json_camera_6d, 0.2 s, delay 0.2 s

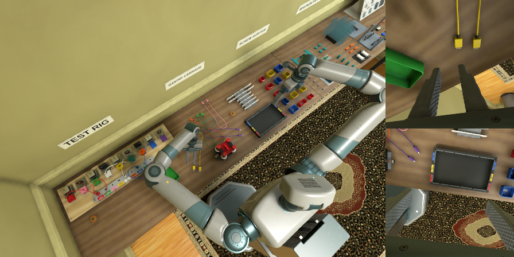R 520 -185 1119, 0 40 92, 81 -54 24, 128. L -13 217 1264, -3 81 58, 100 0 5, 31. Base. Camera 1353, 0 -40 -92
{"right": {"position": [0.520, -0.185, 1.119], "rotation": [-0.590, -0.739, 0.326, 0.808, -0.540, 0.238], "gripper": 0.128}, "left": {"position": [-0.013, 0.217, 1.264], "rotation": [-0.035, -0.579, 0.814, 0.999, 0.004, 0.045], "gripper": 0.031}, "base": [0.000, 0.000, 0.000]}

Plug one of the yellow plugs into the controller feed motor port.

{"right": {"position": [0.519, -0.185, 1.119], "rotation": [-0.590, -0.739, 0.326, 0.807, -0.540, 0.238], "gripper": 0.128}, "left": {"position": [0.011, 0.230, 1.306], "rotation": [-0.003, -0.536, 0.844, 1.000, 0.001, 0.004], "gripper": 0.031}, "base": [0.000, 0.000, 0.000]}
